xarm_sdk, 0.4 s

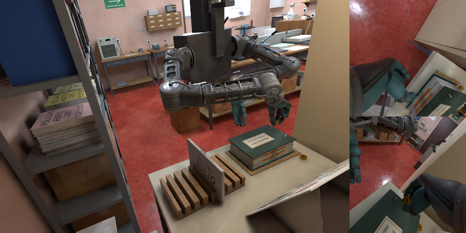R 514 -64 120, 0 -1 -100, 0 100 -1, 16, tips 15 32 123, 24 64 125, 6 62 124, -10 43 55. L 342 -53 60, 80 -55 -24, 20 -14 97, 41, tips 15 -19 124, 21 -74 125, 4 -75 125, -13 -75 121. Base. Camera 918 -785 569, -78 43 -45, 54 83 -12
right.set_servo_cartesian([514.2, -63.5, 119.6, -179.6, 0.3, -179.8])
right.set_gripper_position(141)
right.move_thumb(14.7, 31.9, 123.5)
right.move_index(23.6, 63.9, 124.8)
right.move_middle(5.5, 61.7, 124.4)
right.move_ring(-10.0, 43.1, 55.3)
left.set_servo_cartesian([342.2, -53.4, 59.9, 104.2, 0.0, 55.6])
left.set_gripper_position(361)
left.move_thumb(14.8, -18.9, 124.0)
left.move_index(20.6, -74.4, 125.4)
left.move_middle(4.4, -75.0, 124.8)
left.move_ring(-12.5, -75.2, 121.3)
base.move(0.0, 0.0, 0.0)

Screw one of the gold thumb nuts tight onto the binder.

right.set_servo_cartesian([506.1, -56.3, 112.2, -179.7, 0.1, -179.7])
right.set_gripper_position(16)
right.move_thumb(15.7, 41.9, 121.5)
right.move_index(22.6, 57.9, 123.9)
right.move_middle(6.5, 57.3, 122.9)
right.move_ring(-10.0, 42.7, 55.7)
left.set_servo_cartesian([342.3, -53.5, 60.0, 104.2, 0.0, 55.6])
left.set_gripper_position(360)
left.move_thumb(14.7, -18.4, 123.9)
left.move_index(20.6, -74.7, 125.5)
left.move_middle(4.2, -75.8, 124.8)
left.move_ring(-12.3, -75.3, 121.3)
base.move(0.0, 0.1, 0.0)
